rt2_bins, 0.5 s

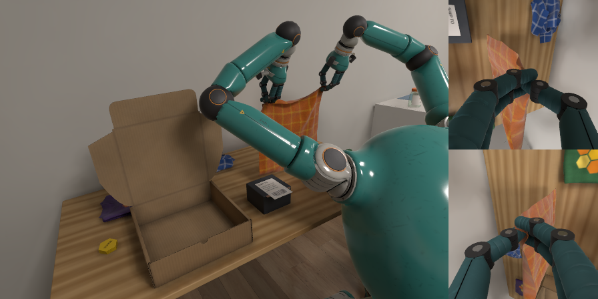R 475 -54 1157, 46 8 -89, -87 -16 -46, 0, tips 0 -4 145, 12 -2 146, -12 4 147. L 425 228 1155, 46 8 -88, 87 15 47, 0, tips 0 4 142, 12 8 141, -12 -1 145. Base. Camera -398 628 1362, 89 -25 -39, -30 -95 -9

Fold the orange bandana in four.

0 128 128 128 128 128 128 255 128 128 128 128 128 128 128 128 128 128 128 128 128 128 128 255 128 128 128 128 128 128 128 128 128 128 128 128
